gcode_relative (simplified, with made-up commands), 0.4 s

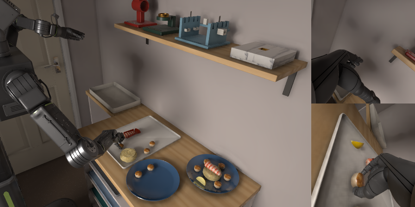R 479 -151 24, 36 -11 -93, 49 87 9, 20, tips 13 16 105, 12 61 106, 5 36 62, -8 34 55, -18 32 49. L 467 181 605, 76 -54 -36, -54 -84 11, 81, tips 13 10 103, 18 -89 104, 3 -89 105, -11 -90 102, -24 -88 86. Base. Camera -47 -1069 903, 57 66 -49, 76 -64 3

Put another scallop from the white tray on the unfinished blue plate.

T1 G91 G1 X0.0 Y0.0 Z0.0 A0.0 B0.0 C0.0 S3.3
T1 M100 (thumb) -0.3 4.7 -0.5
T1 M100 (index) 1.0 -5.0 -0.8
T1 M100 (middle) 0.1 0.0 -5.8
T1 M100 (ring) 0.1 0.1 -4.3
T1 M100 (little) 0.1 0.9 -3.6
